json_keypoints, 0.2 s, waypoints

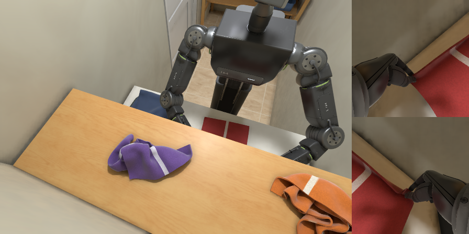R 597 -39 77, 20 8 -98, 98 3 21, 0, tips 13 36 104, 13 49 106, 5 38 53, -8 36 47, -18 35 42. L 597 192 76, 20 -8 -98, -98 4 -21, 0, tips 12 -34 104, 14 -42 105, 5 -38 53, -8 -36 47, -18 -35 42. Base. Camera 686 -35 1009, -41 -22 -89, -37 93 -6
{"right": {"points": [572.9, -48.1, 193.9, 587.6, -39.0, 74.8, 607.2, -38.4, 78.9], "thumb": [12.5, 36.5, 104.3], "index": [13.2, 49.1, 106.4], "middle": [5.4, 37.5, 52.8], "ring": [-8.2, 35.9, 46.8], "little": [-18.4, 34.9, 42.4]}, "left": {"points": [572.8, 201.7, 192.9, 587.3, 192.6, 73.8, 606.8, 191.7, 77.9], "thumb": [11.9, -33.7, 104.3], "index": [14.5, -42.2, 105.2], "middle": [5.2, -37.7, 53.2], "ring": [-8.1, -36.1, 46.6], "little": [-18.3, -35.1, 42.3]}, "base": [0.0, 0.0, 0.000]}

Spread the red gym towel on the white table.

{"right": {"points": [568.9, -49.0, 192.5, 587.2, -39.7, 73.8, 606.7, -39.0, 78.6], "thumb": [19.6, 75.7, 76.3], "index": [24.1, 5.2, 74.5], "middle": [5.3, 37.3, 52.9], "ring": [-8.2, 36.0, 46.6], "little": [-17.9, 34.2, 43.0]}, "left": {"points": [566.4, 200.6, 191.4, 584.7, 191.9, 72.7, 604.1, 191.2, 77.4], "thumb": [19.3, -73.7, 76.6], "index": [23.9, -3.0, 73.8], "middle": [5.2, -37.7, 53.1], "ring": [-8.2, -35.8, 46.8], "little": [-17.9, -34.7, 42.6]}, "base": [0.2, 0.0, 0.000]}
